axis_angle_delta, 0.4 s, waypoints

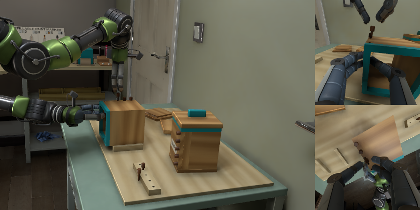R 637 93 1008, -3 -12 -99, -39 -91 12, 19, tips 0 -19 145, 12 18 146, -12 18 146. L 590 96 912, 100 8 0, 8 -100 -1, 5, tips 0 11 143, 12 -11 145, -12 -11 145. Base. Camera 312 -1055 1296, 37 89 -28, 93 -37 6

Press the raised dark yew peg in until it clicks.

right position: -0.1 -0.3 0.0; rotation: 0.93 -0.37 -0.01 1.6; gripper: 1.9; thumb: 0.0 0.0 0.0; index: 0.0 -0.1 0.0; middle: 0.0 0.0 0.0
left position: 0.0 -0.1 0.0; rotation: 0.70 -0.04 0.71 0.1; gripper: 0.0; thumb: 0.0 -1.8 -0.8; index: 0.0 1.9 -0.9; middle: 0.0 1.7 -0.8
base: 0.0 0.0 0.0
